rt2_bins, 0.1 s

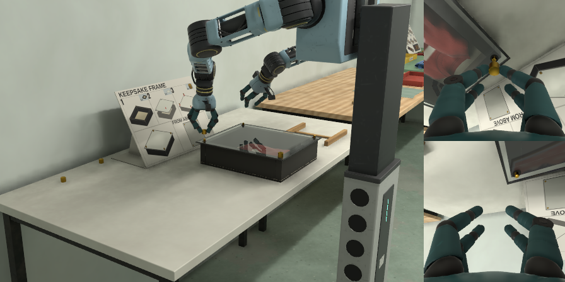R 501 -281 981, 60 -22 -77, 34 94 0, 34, tips 18 -25 131, 19 25 131, -19 25 131, -19 -25 131. L 515 25 936, 12 -12 -98, 70 71 0, 13, tips 18 14 130, 19 -15 132, -19 -26 131, -19 26 131. Base. Camera -553 1505 1446, 55 -78 -30, -82 -57 0

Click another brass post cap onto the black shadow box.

0 128 128 128 128 128 128 177 128 128 128 128 128 128 128 128 128 128 128 128 128 128 126 128 128 128 254 128 128 128 128 128 128 128 128 128 128 128 128 128 128 128
